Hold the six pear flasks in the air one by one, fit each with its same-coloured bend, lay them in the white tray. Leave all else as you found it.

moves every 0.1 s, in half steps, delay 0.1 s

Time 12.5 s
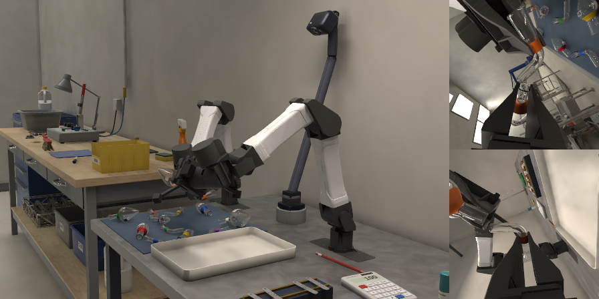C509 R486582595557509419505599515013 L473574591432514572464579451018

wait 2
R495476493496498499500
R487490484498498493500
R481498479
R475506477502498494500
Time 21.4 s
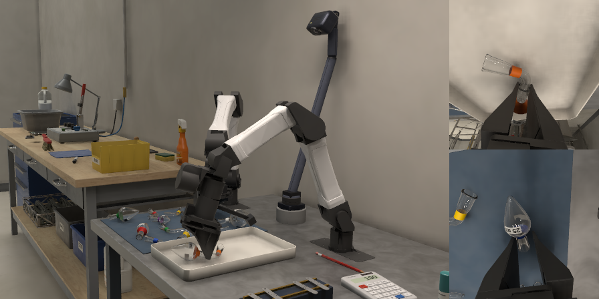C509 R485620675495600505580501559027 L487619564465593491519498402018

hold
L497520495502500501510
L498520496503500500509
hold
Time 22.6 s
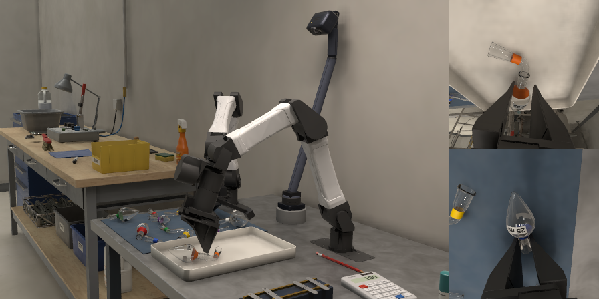C509 R485621674495600503580502560018 L485610564462592490519498402033

R505424488493504496500 L466398553503528490500
R507404482487510497500 L455416575503538484500
R511410468477530494500 L440454596503548481500
R514428455466552487500 L435494615501556477500
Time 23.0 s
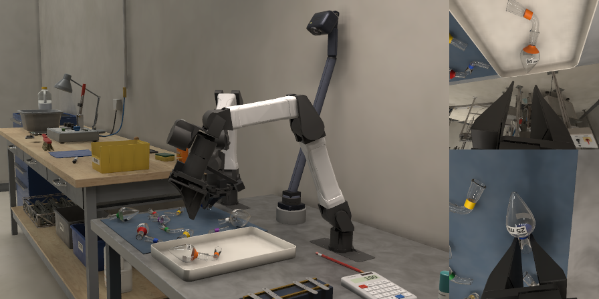C509 R485613671495600498581505559018 L474590569455589492509496401033

R517444436456578478500 L429532631501560477500
R517450415445600467500 L423560639500562479500
R516446391434614458500 L418576635497558487500
R512436367426620451500 L423586623496552492500
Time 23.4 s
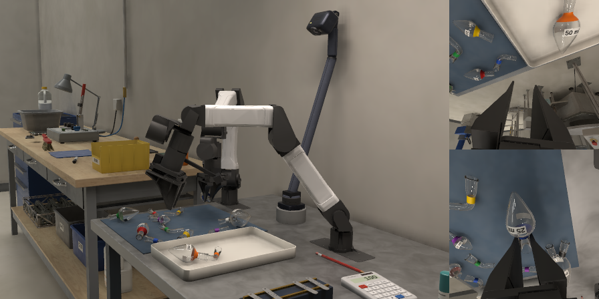C509 R486606665499599484595506529018 L459590586457590503483495402033

R508420350421620444500 L448598600496542492500
R502402339418618436500 L472604573499532489500
R493378337416614429500 L487592547499522489500
R486354339414608422500 L484572526
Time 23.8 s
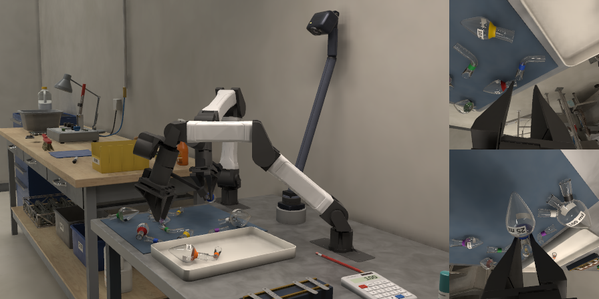C509 R486601649503590456596485476018 L452603601463592509464495407033

R478332349413596420500 L486556514
R477318363416584419500
R477320387422568424500
R481332411430552434500 L494532510501506498500
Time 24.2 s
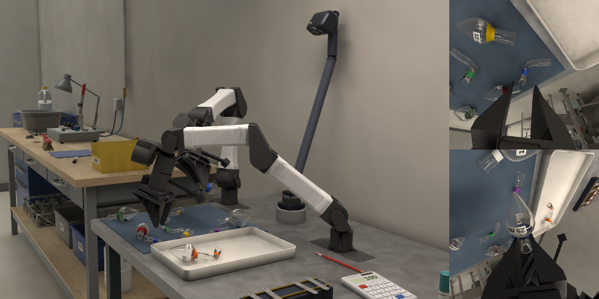C509 R482586632501570428565445448018 L451607602463593510462494408033

R486354436443536447500
R489378457455524460500
R493402471465514473500
hold
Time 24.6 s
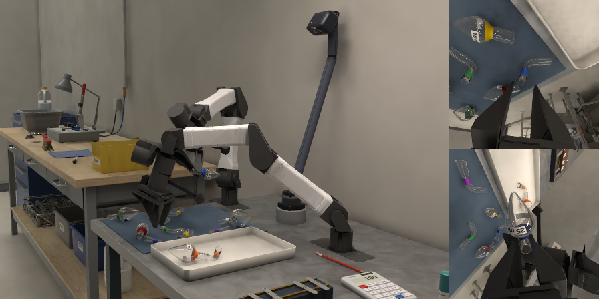C509 R479572624501554416538422451018 L450607602463592510462494408033

R500436487
hold
hold
R500450494485500503500
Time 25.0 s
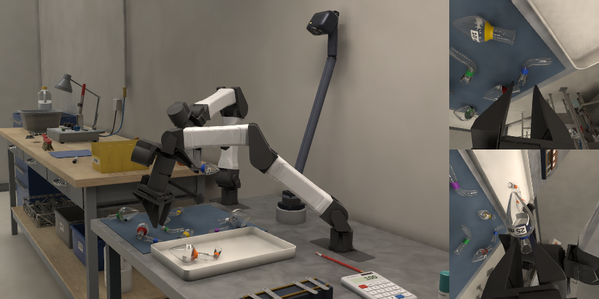C509 R479570622502550414532418453018 L450607602463592510462494408033

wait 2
L492546501497502497500
L487562494494500498500
L486582491493500496500
L489596491
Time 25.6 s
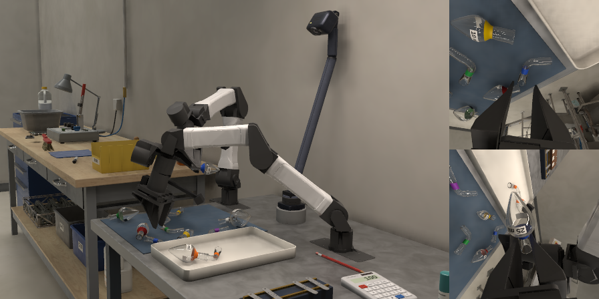C509 R479569622502550414532418453018 L450608602462592509462494408033

L492598491
L492588494494500498490
hold
L488544495
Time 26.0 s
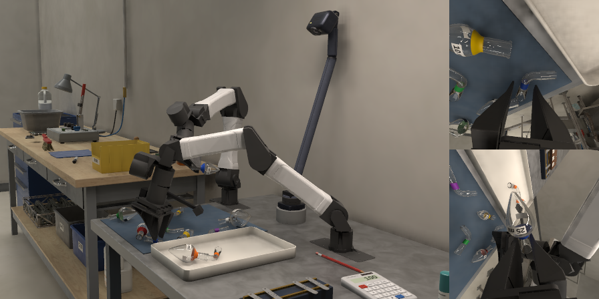C509 R479569622502550414532418453018 L450619601465593508462493408023

L488534495
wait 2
L488534495497500503485
hold
L490534497
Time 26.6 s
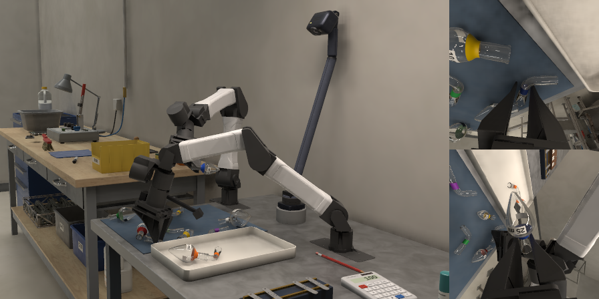C509 R479569622502550414532418453018 L450619601465593508462493408012

hold
hold
hold
L490524497496502502490
L490474494496502507500
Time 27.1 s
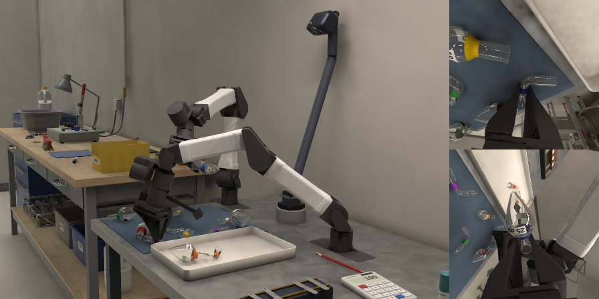C509 R479569622502550414532418453018 L450619601464593508462493408012

R502456491486498504500 L490416494498500512500
R509472474487492500500 L498378493505496512500
R520492451488484495500 L505346494514488512500
R534514419484472491500 L522338490530470507500
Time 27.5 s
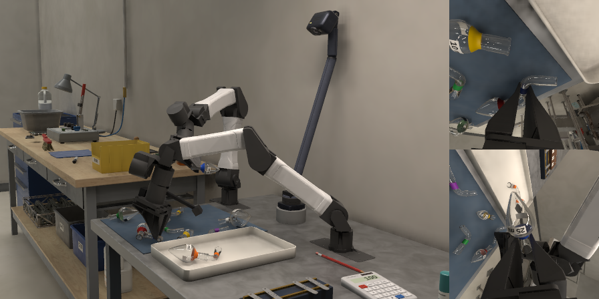C509 R479569622502550413532417454018 L448613601462592508463493408012

R546538392482460487500 L541344482551450501500
R557554386479452485500 L547358472574428496500
R557552394476450485500 L544374469592410493500
R550532406472456487500 L538392477606402489500
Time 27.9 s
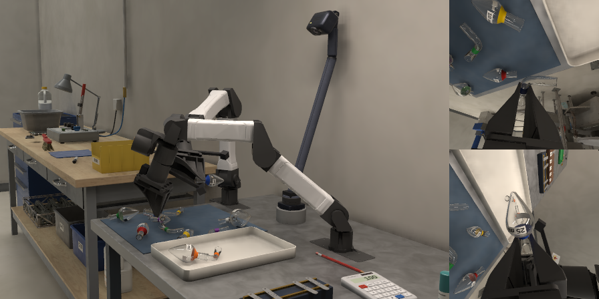C509 R485579610519548414533415460018 L450596597457588517482510402012

R540512418471464491500 L535414490615400484500
R524494431473472495500 L521430500621402484500
R511482444 L514434502625406485500
R503478459 L515430494625410485500
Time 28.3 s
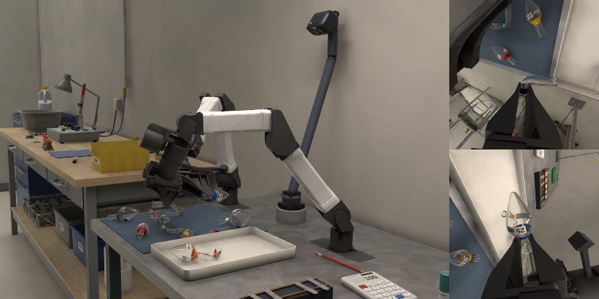C509 R490586600534541415534411470018 L458588591453581535530553421012

L520420485624416486500
L525414482617426488500
L526414485603440492500
L524422496585456498500
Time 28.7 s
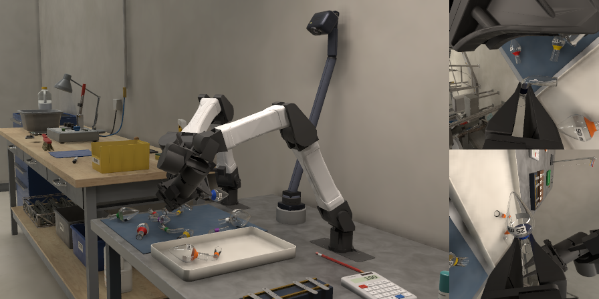C509 R490585597536537414535410475018 L465587588444564552563574477012

L519434508564470501500
L512452520543482505500
L505464528523490506500
L501470524
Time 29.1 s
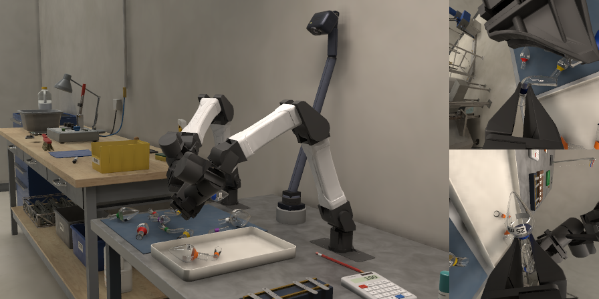C509 R490585597536537414535409475018 L469583589438550560568573510012

hold
hold
hold
hold
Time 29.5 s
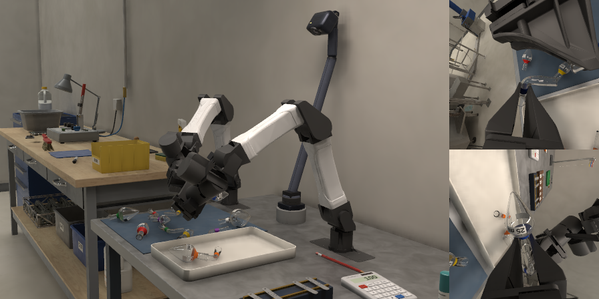C509 R490585597536537414535409475018 L468583590436548560567573514012

hold
hold
L507478511499500510500
L508478512498498512500
L511478512498496514500
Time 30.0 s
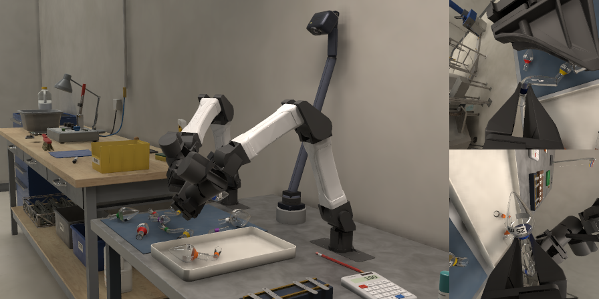C509 R490585597536537414535409476018 L468583590435548559567573514012

L511476512499494517500
L510474513497494519500
L508474512496492520500
L508472512496494520500
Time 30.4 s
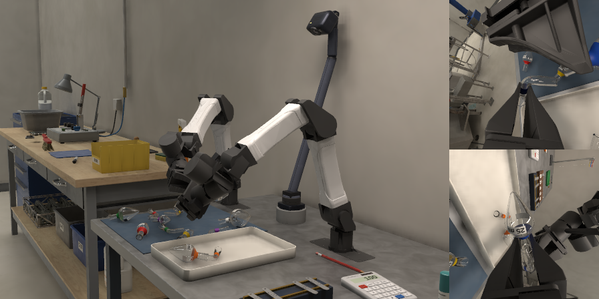C509 R490585597536537414535409476018 L471583591433545558564575516012

L510472513496494520500
L510472516497494519500
L510476516
L510476519497496513500
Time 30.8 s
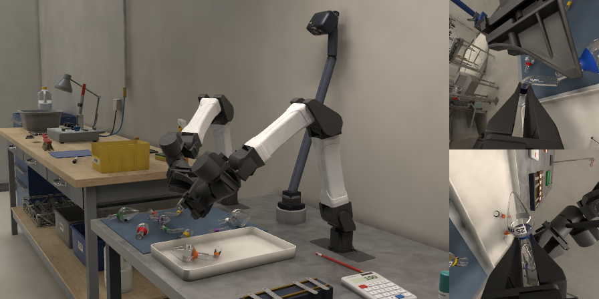C509 R490585597536537414535409476018 L473581592429542556560578518012

L513476522498498509500
L518478525502498501500
L522484526504498493500
L523492519510492485500
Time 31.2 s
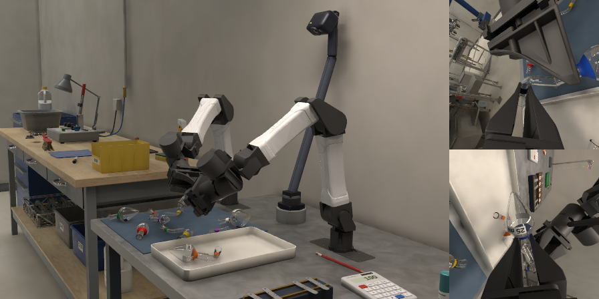C509 R491584598537537415535409476018 L474580594427540555558580518012

L520502507516486474500
L523514498528478461500
L526522491535470451500
L527526489541468448500
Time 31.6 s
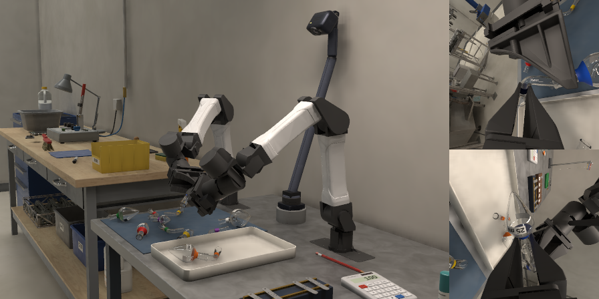C509 R491584598538536415534409477018 L475580594427544553563574525012

L529526490540468450500
L531526494534472453500
L531524497528476461500
L528520498
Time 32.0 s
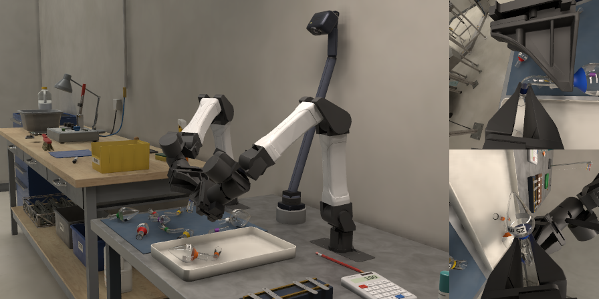C509 R491584598538536415534409477018 L477583593430549551571555544012

hold
hold
hold
L512506495502494491500
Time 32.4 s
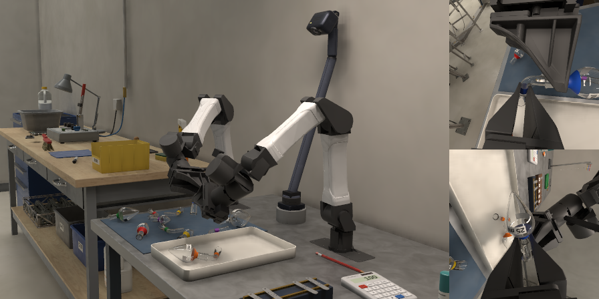C509 R491584598538536415534409477018 L479585593431551551572547550012

L512506495
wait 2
L513496500498496499500
R484492482495504503500 L518492513499500502500
R427472465486526517500 L546500544511514493500
R359448447475550533500 L579512577524532481500
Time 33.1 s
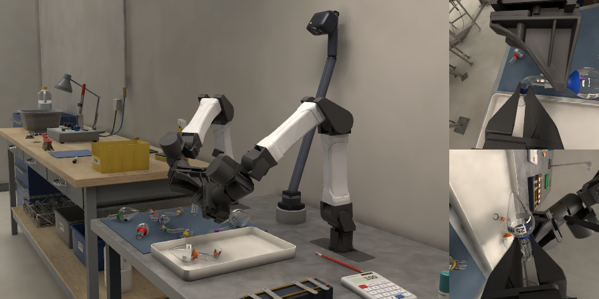C509 R491584598538536415534409477018 L479585593431551551573546551012

R290416436462576549500 L613516605539544470500
R235386429451596558500 L642518630552556460500
R225378429449600561500 L648518632553556458500
R243384430451594558500 L640516625551554461500
R312414441461568543500 L605516596537540471500
R391448456474540528500 L564512561521526484500
R456472478487516513500 L528502529509512495500
R509490502497496500500 L497492500499500504500
R532498514502488494500 L484486484495494509500
R543502523505482491500 L480482478491490511500
R526500516502488494500 L487486487494494508500
R505498507500496500500 L497490497498500506500
R496496505500500500500 L500490503499500504500
R496496505
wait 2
R500496503500498500531
hold
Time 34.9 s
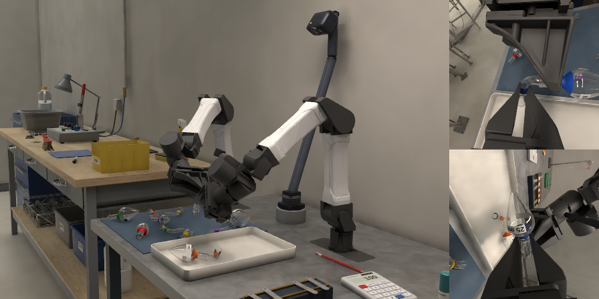C509 R490584597537536415534409476018 L480585594431551552573546551012

hold
hold
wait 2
R496492517
R488484539
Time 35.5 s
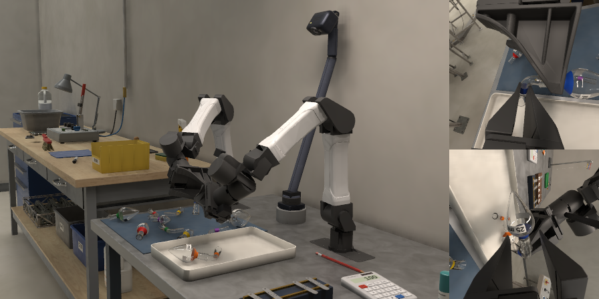C509 R490584597537536415534409476049 L480585594431551552573546551012

R481476560499498502500
R478470573
R472470568498496514488
R457478548498496537500
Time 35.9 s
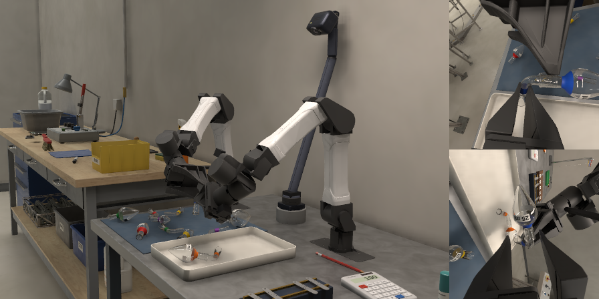C509 R486583603535537414534409475048 L480585594431551552573546551012

R441518539504490561500 L492498494494500500500
R422570544516480584500 L480510480484498494500
R400598554523468606500 L462524461469498487500
R383616574532454621500 L443536437451498477500
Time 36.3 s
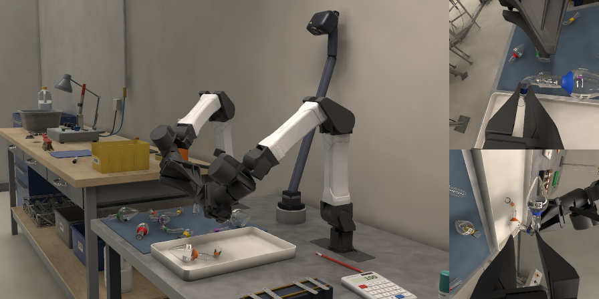C509 R479584608530545416555420477037 L480585593432553550573547550012

R378624596541438626500 L439552415433500468500
R377618616552422625500 L451568399419504456500
R382596628557408618500 L475582390411510444500
R391570633561392611500 L505590385408518433500
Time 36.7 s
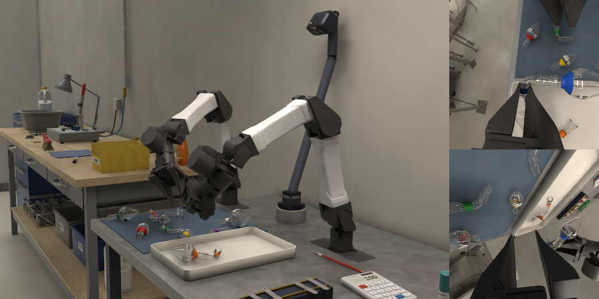C509 R463597617517568428592464487037 L467587582435569532576553537012

R401548636564380598500 L535588386408526423500
R413534641567372585500 L564580389412534415500
R421524638568368568500 L584572393418538411500
R433518629567368554500 L598564399428542411500
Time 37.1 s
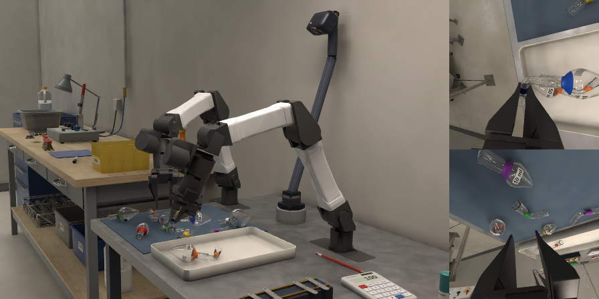C509 R449603634508590457592510538037 L465595563461592499592539508012

R449524617563376537500 L603570409440538419500
R468540606559388520500 L597584422456530431500
R479550584548410511500 L580584439468522447500
R482556553533436507500 L554568454
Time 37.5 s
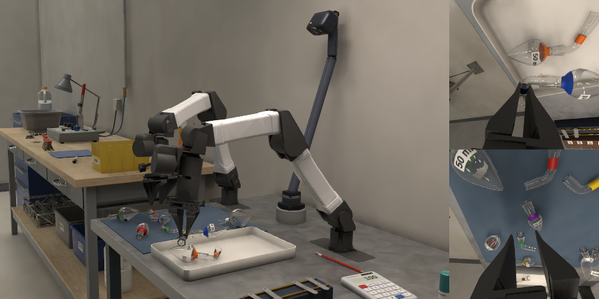C509 R443605647507598481564510576037 L474603552485597480599513490012

R486552532522460505500 L536552470488508480500
R492542519513476503500
L515530482
hold
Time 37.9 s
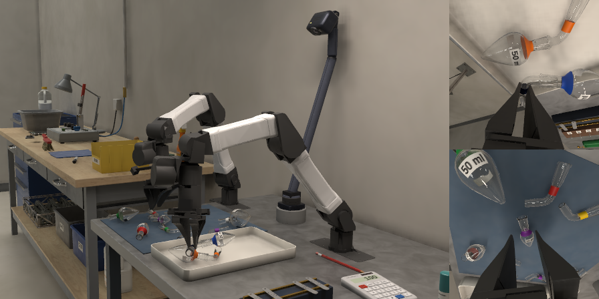C509 R442609651508599491548504588037 L479608549494597476599503486012

hold
R491518505
hold
hold
R491536508 L502500494492502504500
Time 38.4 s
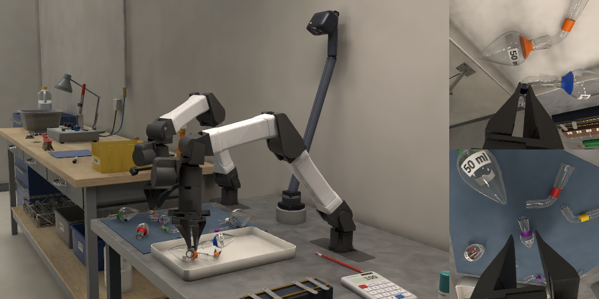C509 R442609651507599491546505589037 L478608549494597475599503485012

R492552509506500502500 L500488500487504510500
R493568512 L500500497484504510500
R493574512506502502500 L498510490
R492570506 L491532482487504510500
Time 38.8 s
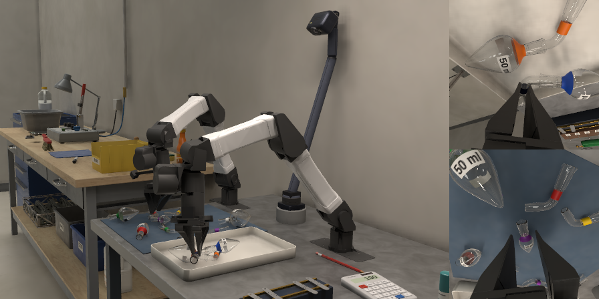C509 R442614652507599492546504589037 L481612550496597474599500485012

R492560504502504504490 L493558481492502504500
R492544501 L494562482
L494554482
L496546486
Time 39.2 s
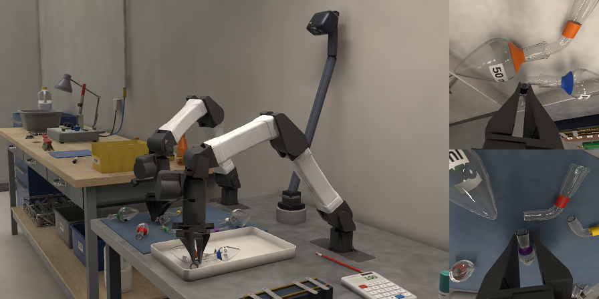C509 R442620652507599492546504589027 L481617549494596472599502485012

R493522505504502501487 L499538489497502497511
hold
L501526490
R496520507506502500492
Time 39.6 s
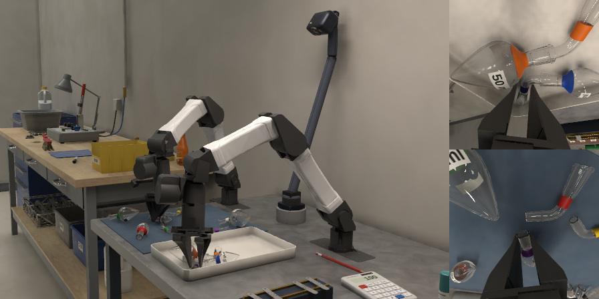C509 R442620651506599491546505589018 L480620548493596471599503484023

hold
R496520507506502500492
L502516491
L495474496496500502500
R495514506504502501500 L492426501494498508500
R489478501502502504500 L489392507
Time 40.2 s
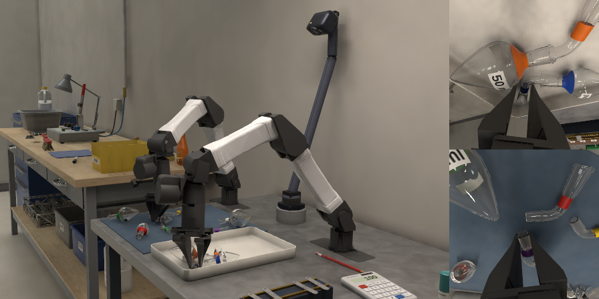C509 R442620651506599491546505589018 L480620548493596471599503484023

R484440497498500506500 L490366515494500508510
R486410498496504507500 L490364549500514506500
R489388501495510509500 L497380597510532501500
R507376511492524509500 L505422650519550487500
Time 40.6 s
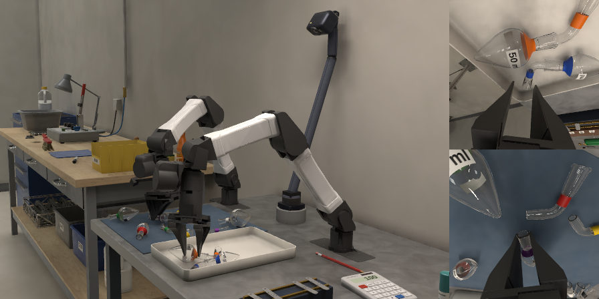C509 R441617651506599491546505589018 L477609549489595470598506484033

R526370522489544509500 L512460688525566477500
R546374536481574510500 L521474703526574472500
R558382546474600509500 L530480700526578469500
R567392551465620504500 L549492690525578467500
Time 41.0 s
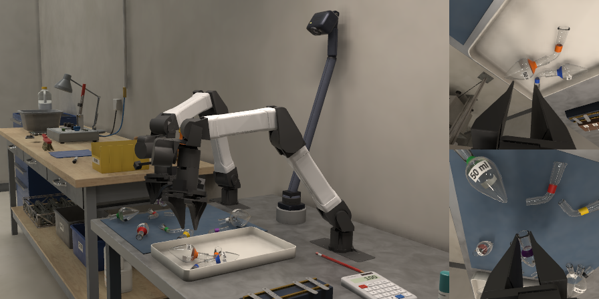C509 R442602651501599485557512581018 L475599570486597479592505460033

R575408557459632497500 L563504683524578468500
R570426551454634490500 L570504678523580475500
R564436538451628487500 L567500676523582485500
R556448523451614487500 L576512668523582488500
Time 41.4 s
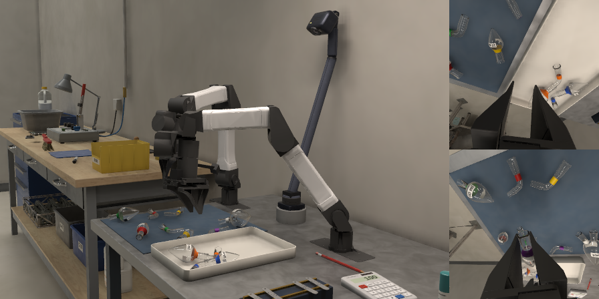C509 R452587658488595471589524540018 L479596598489599492571502430033

R547456513455596486500 L581520652522578490500
R535468505462576489500 L572530623521566494500
R523478501469560490500 L551534592518552500500
R513488500 L525538560515534504500
